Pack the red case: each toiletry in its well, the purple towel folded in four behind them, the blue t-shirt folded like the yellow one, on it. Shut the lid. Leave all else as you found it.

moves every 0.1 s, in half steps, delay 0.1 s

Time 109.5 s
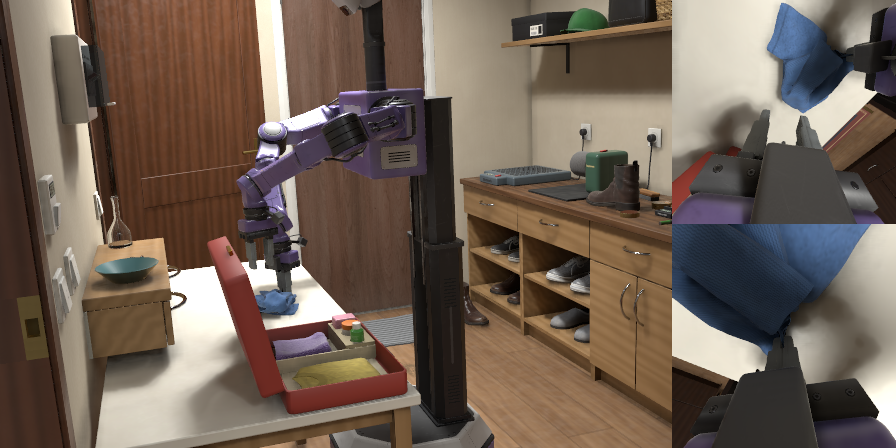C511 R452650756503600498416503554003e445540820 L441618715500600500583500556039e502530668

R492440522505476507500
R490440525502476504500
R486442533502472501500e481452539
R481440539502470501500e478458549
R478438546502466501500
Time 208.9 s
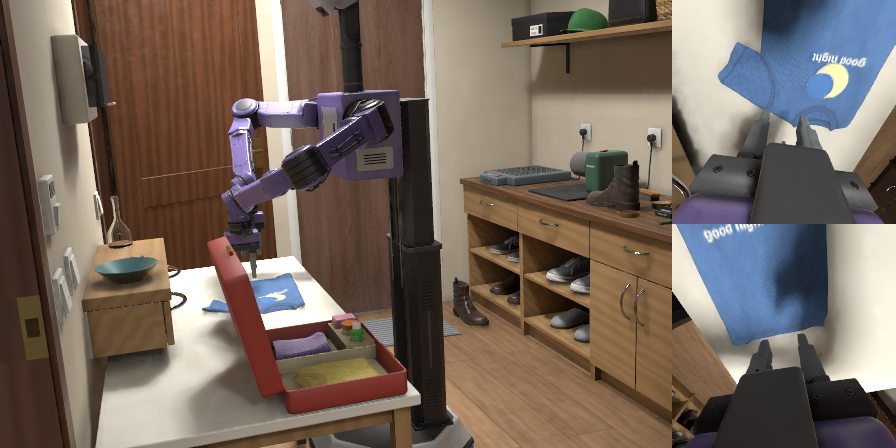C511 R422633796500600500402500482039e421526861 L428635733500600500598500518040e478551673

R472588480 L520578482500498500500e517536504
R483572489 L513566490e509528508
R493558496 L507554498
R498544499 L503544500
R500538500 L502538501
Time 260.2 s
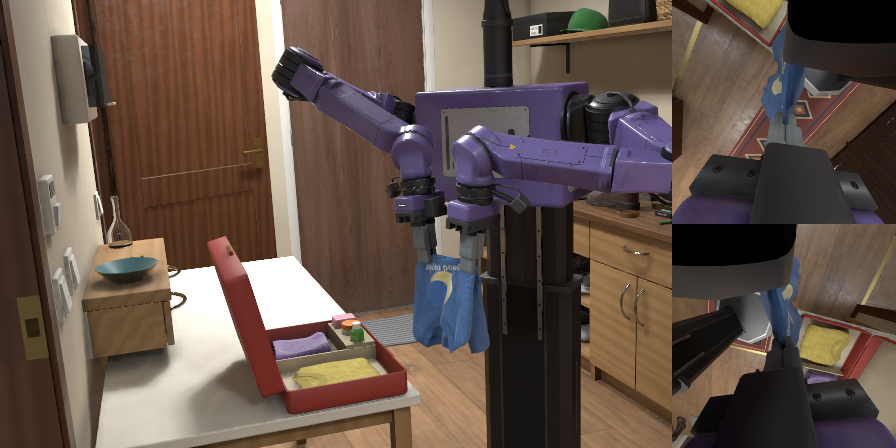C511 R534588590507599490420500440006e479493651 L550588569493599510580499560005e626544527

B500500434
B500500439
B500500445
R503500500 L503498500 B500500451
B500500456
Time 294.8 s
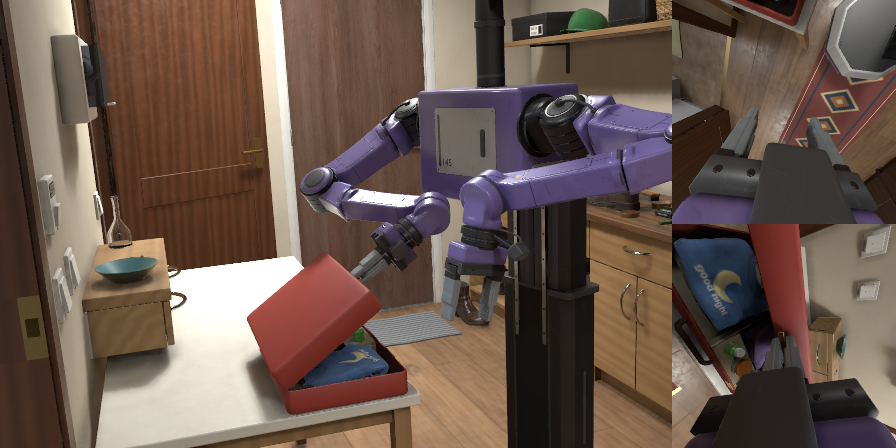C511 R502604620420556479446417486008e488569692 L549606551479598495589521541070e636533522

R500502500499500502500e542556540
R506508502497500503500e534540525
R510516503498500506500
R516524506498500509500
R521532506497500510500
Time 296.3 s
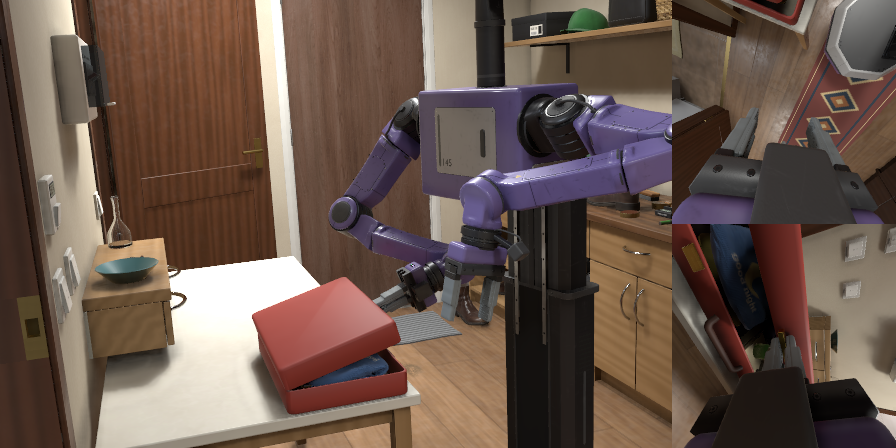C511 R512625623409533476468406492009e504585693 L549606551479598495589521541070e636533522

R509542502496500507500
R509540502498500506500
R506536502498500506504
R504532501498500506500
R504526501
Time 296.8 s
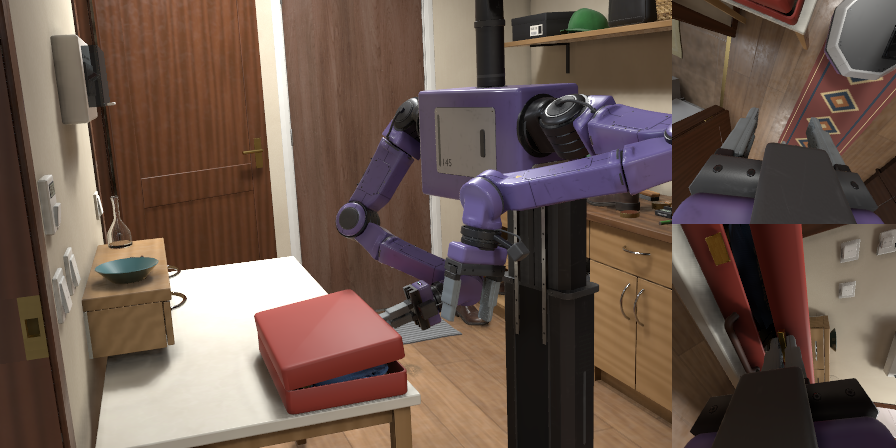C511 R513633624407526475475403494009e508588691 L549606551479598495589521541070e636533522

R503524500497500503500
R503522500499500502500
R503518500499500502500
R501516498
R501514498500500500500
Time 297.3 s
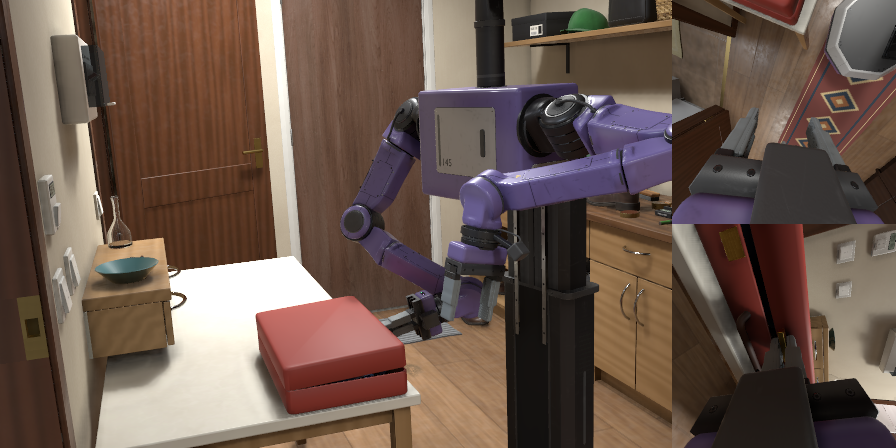C511 R514637624406522475479402495009e510589690 L549606551479598494589521541070e636533522

hold
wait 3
R500506500499500494490
hold
R500508500
R500510500
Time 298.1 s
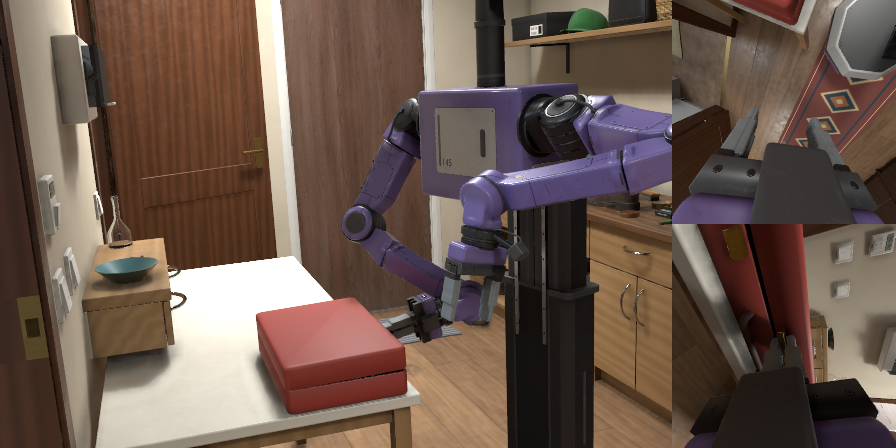C511 R514637624405520475481402495009e511589689 L549606551479598495589521541070e636533522

R500512500
R500512500
R500512500
R500512500
hold
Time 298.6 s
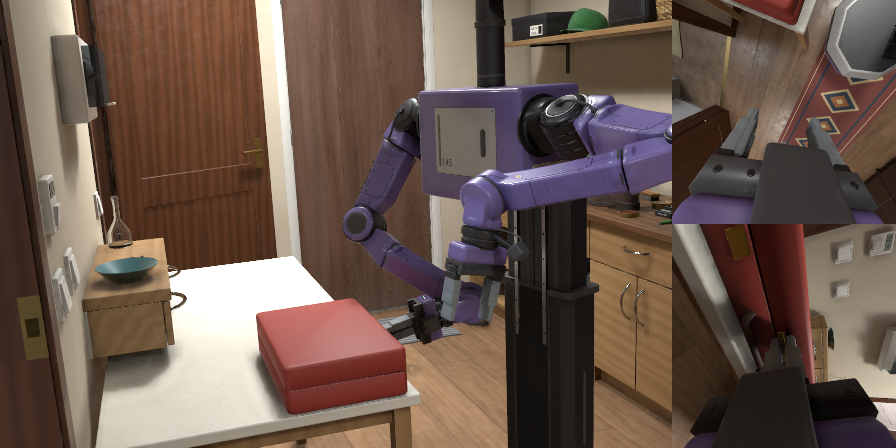C511 R514638624405519475481402495009e511590689 L549606551479598495589521541070e636533522

R500510500
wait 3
R500508500
R500510500
hold
R500512500
hold
hold
R500510500
R500508500
R500506500
R500504500
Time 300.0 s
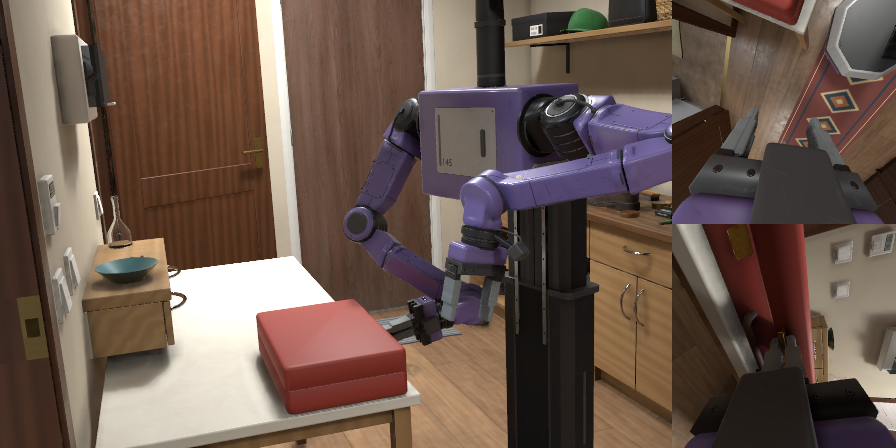C511 R514639624405519474481402495009e511590689 L549606551479598495589521541070e636533522

R500502500
R500500500
hold
R500500500501500496500
hold
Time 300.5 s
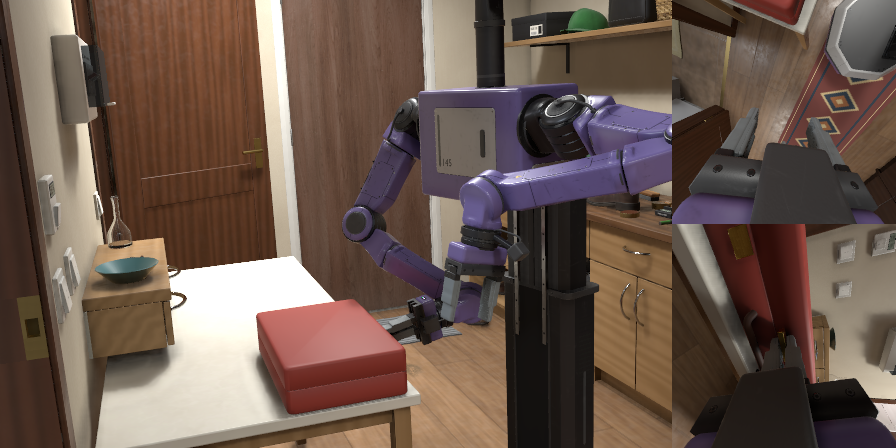C511 R514639624406521475480402495010e511590689 L549606551479598495589521541070e636533522

hold
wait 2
R500500500500500497510
hold
R498498499
hold
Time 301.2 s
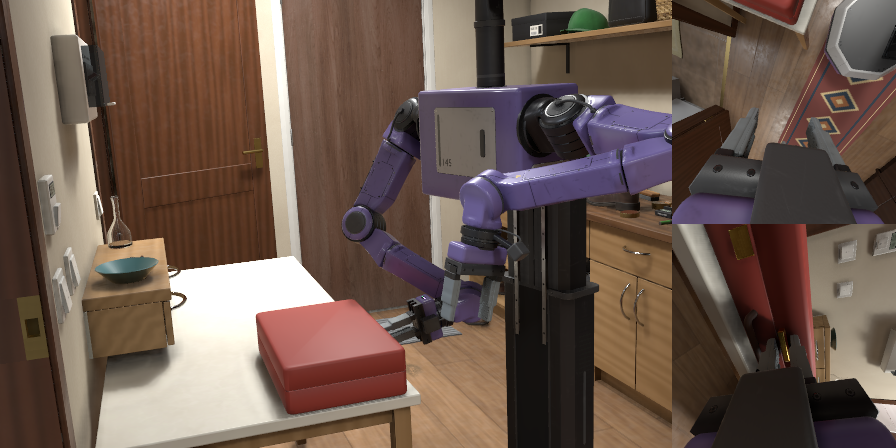C511 R514639624406522475479402495019e511589689 L549606551479598495589521541070e636533522

hold
hold
R499500502500500500497
R504498501
R510498503501500498500
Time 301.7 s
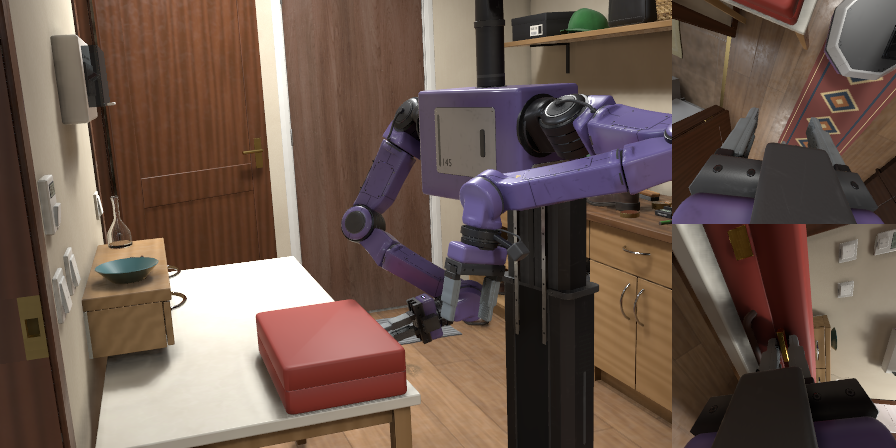C511 R514638624406522475478403495016e510589689 L549606551479598495589521541070e636533522

R523496506501500496500
R531492510502500491510
R534482518503500487500
R532468524505500481515
R526450534509500474500
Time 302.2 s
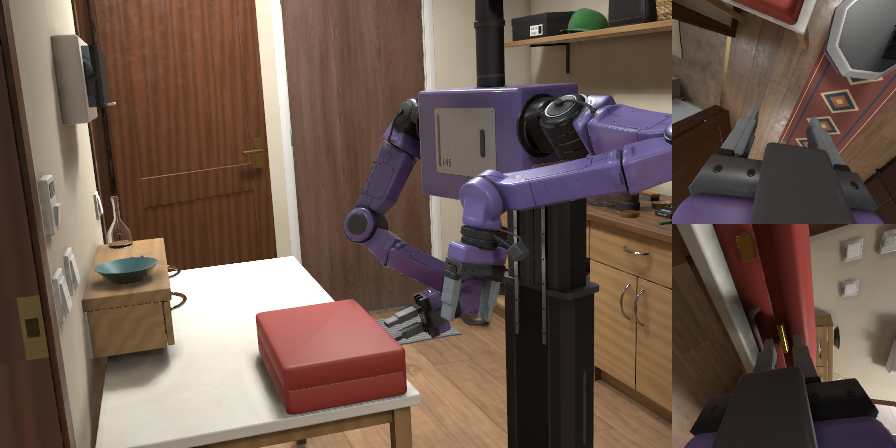C511 R520635626408530475471405493041e512591693 L549606551479598495589521541070e636533522

R523436542508500468513
R518430551509500466500
R513428557509500466514
R507426568511502465500
R504436565508502468500
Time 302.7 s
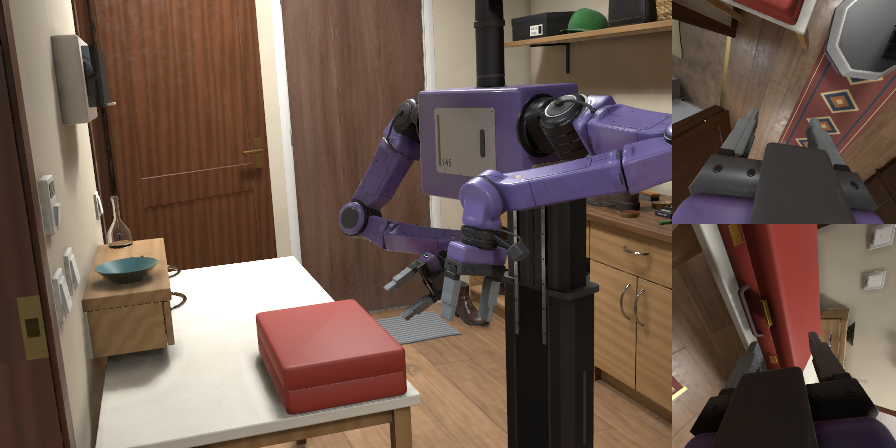C511 R524621637419554478448416486068e509588708 L549606551479598495589521541070e636533522

R500458544
hold
R499496504501500498500
hold
R500500500
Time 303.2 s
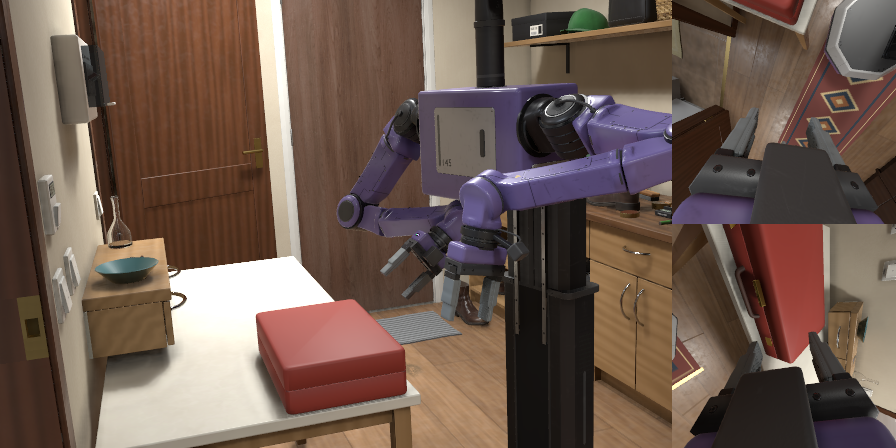C511 R524616643424561479440421485068e508586715 L549606551479598495589521541070e636533522

hold
B496500499
B484500499
B468500500
L507496504500500500500 B455500500
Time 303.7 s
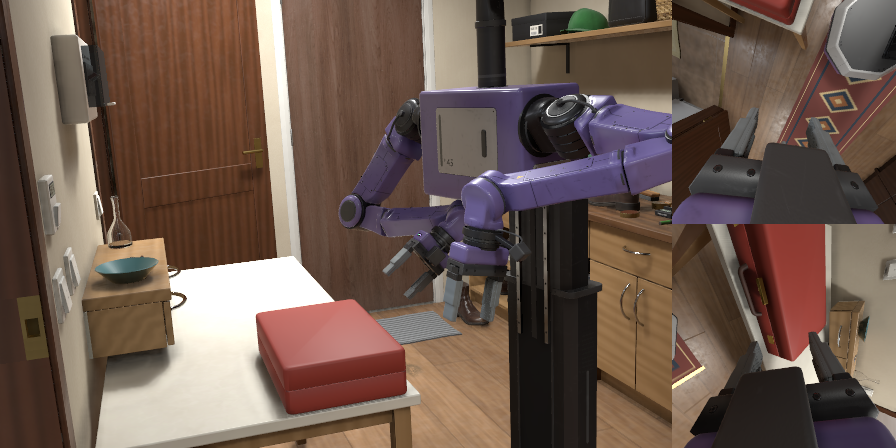C511 R529616645424562480440422485068e514586718 L553607553480598495589520541070e641533525

L511494506 B448500500
B449500500
B458500500
B472500500
hold
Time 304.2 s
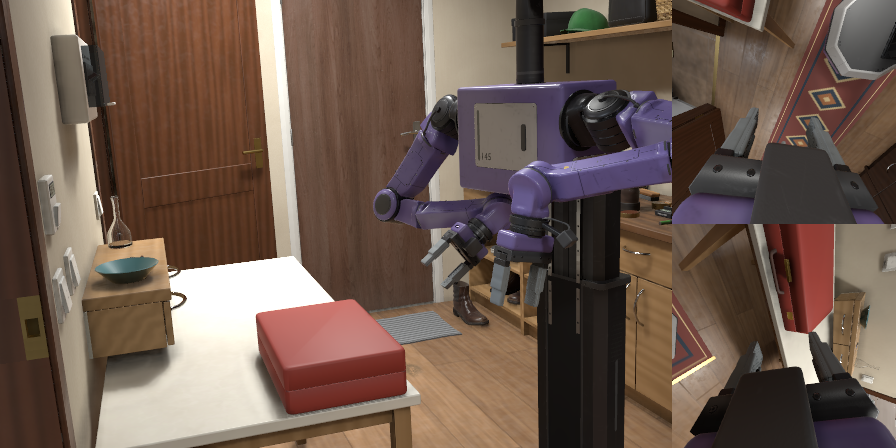C511 R551616658424561479441421485068e534586729 L576605566479598495589521541070e662533537

R493502496
hold
hold
hold
hold
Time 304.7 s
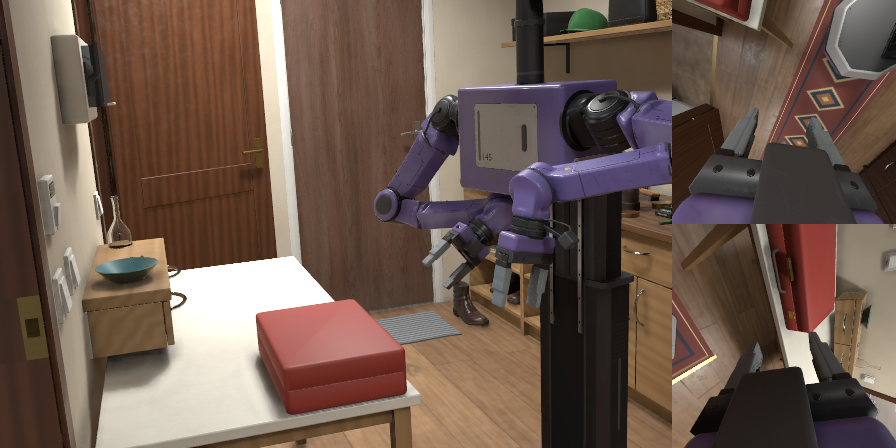C511 R550616658424561479440421485068e534586730 L575606566480598495589520541070e662533537

hold
hold
hold
hold
hold
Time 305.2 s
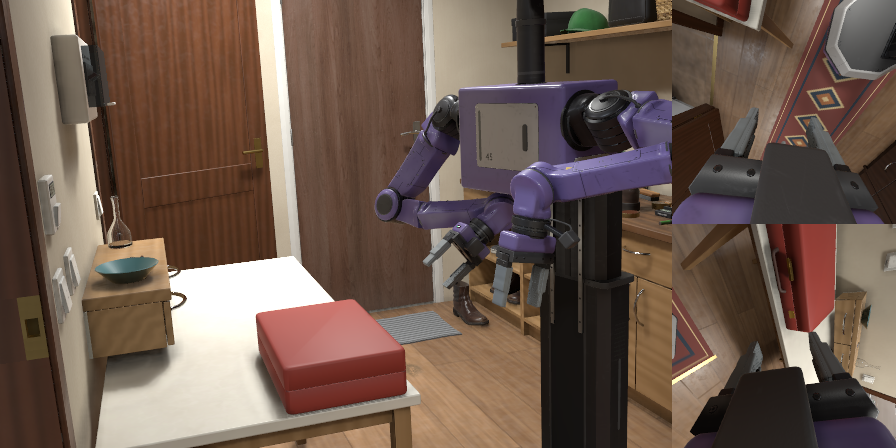C511 R550616658424561479440421485068e534586730 L575606566480598495589520541070e662533537

hold
hold
hold
hold
hold
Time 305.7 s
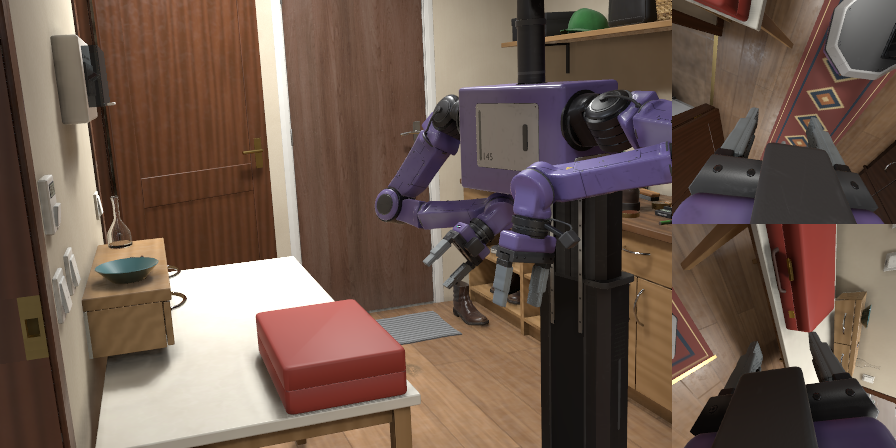C511 R550616658424561479440421485068e534586730 L575606566480598495589520541070e662533537

hold
hold
hold
hold
hold
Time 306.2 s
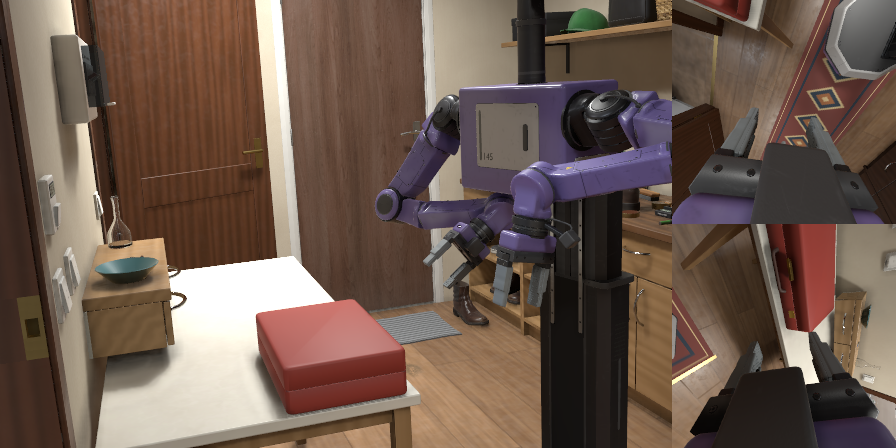C511 R550616658424561479440421485068e534586730 L575606566480598495589520541070e662533537

done
